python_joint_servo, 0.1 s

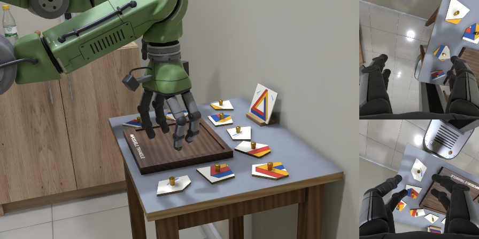R joints -3 -42 59 92 125 142 11, 353 -185 117, -1 0 -100, -43 90 0, 62, tips 18 -43 147, 18 34 147, -18 34 147, -18 -34 147. L joints 15 -27 81 51 132 132 -140, 455 295 145, 0 -1 -100, 22 -98 1, 126, tips 18 74 147, 18 -74 147, -18 -74 147, -18 74 147. Torso joints 789. Base. Camera 172 -955 462, 24 90 -37, 96 -28 -6
right.servo_j([-0.044, -0.729, 1.037, 1.606, 2.174, 2.478, 0.199])
right.gripper.move(0.062)
right.move_thumb(0.018, -0.043, 0.147)
right.move_index(0.018, 0.034, 0.147)
right.move_middle(-0.018, 0.034, 0.147)
right.move_ring(-0.018, -0.034, 0.147)
left.servo_j([0.260, -0.468, 1.409, 0.885, 2.311, 2.301, -2.451])
left.gripper.move(0.126)
left.move_thumb(0.018, 0.074, 0.147)
left.move_index(0.018, -0.074, 0.147)
left.move_middle(-0.018, -0.074, 0.147)
left.move_ring(-0.018, 0.074, 0.147)
torso.move(0.789)
base.move(0.000, 0.000, 0.000)

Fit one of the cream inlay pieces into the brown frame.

right.servo_j([-0.066, -0.671, 0.933, 1.597, 2.257, 2.359, 0.210])
right.gripper.move(0.041)
right.move_thumb(0.018, -0.033, 0.147)
right.move_index(0.018, 0.021, 0.147)
right.move_middle(-0.018, 0.021, 0.147)
right.move_ring(-0.018, -0.021, 0.147)
left.servo_j([0.257, -0.468, 1.410, 0.883, 2.305, 2.300, -2.450])
